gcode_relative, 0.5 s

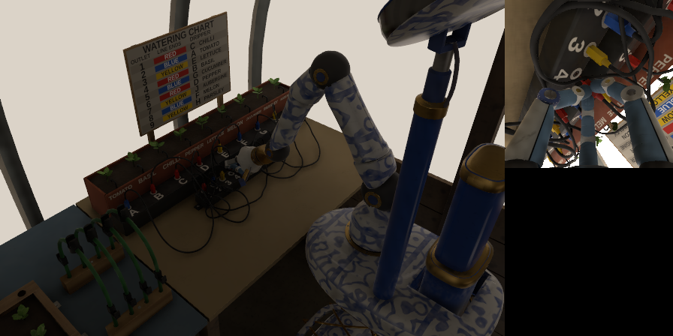R 587 36 76, 77 1 -64, 64 2 77, 2, tips 0 -4 143, 12 4 145, -10 4 145. Base. Camera -322 887 1037, 55 -57 -62, -73 -68 -1

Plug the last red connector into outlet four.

G91 G1 X-1.3 Y-0.6 Z-9.5 A2.4 B1.3 C-0.1 S0.0
